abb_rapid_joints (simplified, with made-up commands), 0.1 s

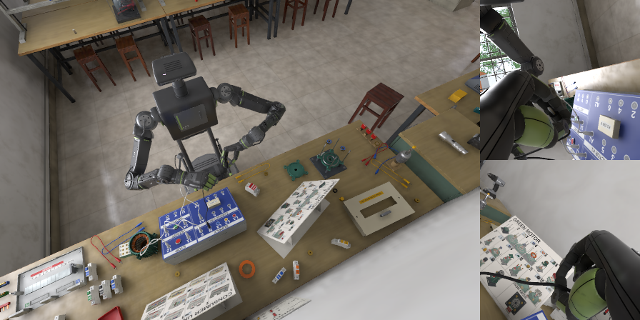R joints 51 35 -33 115 67 -51 2, 507 -29 1112, 37 54 -76, 44 62 65, 0, tips 17 42 107, 19 51 108, 7 46 62, -10 43 56, -22 42 51. L joints 52 55 -45 123 111 -61 -103, 393 75 1028, 55 -57 -61, 75 67 5, 0, tips 17 -42 123, 21 -53 124, 4 -58 126, -12 -52 122, -27 -53 109. Torso joints 413. Base. Camera 942 -69 2018, -48 18 -86, 43 90 -4
T_ROB_R: MoveAbsJ [50.5,35.0,-33.3,115.4,67.1,-51.0,1.9], v10, fine, tool0;
T_ROB_R: g_MoveTo 0.0;
T_ROB_R: Set_thumb [16.5,41.5,106.9];
T_ROB_R: Set_index [19.2,51.1,108.1];
T_ROB_R: Set_middle [6.7,45.6,62.4];
T_ROB_R: Set_ring [-10.0,42.8,56.1];
T_ROB_R: Set_little [-22.0,41.9,51.2];
T_ROB_L: MoveAbsJ [52.0,54.5,-45.1,122.7,110.6,-61.1,-103.2], v10, fine, tool0;
T_ROB_L: g_MoveTo 0.0;
T_ROB_L: Set_thumb [16.8,-42.1,122.9];
T_ROB_L: Set_index [21.3,-52.8,123.7];
T_ROB_L: Set_middle [3.9,-58.1,126.0];
T_ROB_L: Set_ring [-12.3,-51.8,121.5];
T_ROB_L: Set_little [-27.4,-53.2,109.3];
Set_torso [413.3];
Set_base [0.0,0.0,0.0];

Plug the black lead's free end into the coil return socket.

T_ROB_R: MoveAbsJ [50.6,35.0,-33.4,115.4,67.1,-51.0,1.9], v10, fine, tool0;
T_ROB_R: Set_thumb [18.5,51.3,101.2];
T_ROB_R: Set_index [21.2,42.0,102.3];
T_ROB_R: Set_middle [6.7,45.6,62.3];
T_ROB_R: Set_ring [-10.0,43.0,55.8];
T_ROB_R: Set_little [-21.7,41.9,51.3];
T_ROB_L: MoveAbsJ [45.8,56.8,-39.8,121.4,119.2,-60.8,-116.7], v300, fine, tool0;
T_ROB_L: Set_thumb [12.9,-52.1,118.9];
T_ROB_L: Set_index [21.0,-50.2,122.8];
T_ROB_L: Set_middle [4.8,-46.8,120.7];
T_ROB_L: Set_little [-27.4,-53.1,109.3];
Set_base [0.0,0.1,0.0];
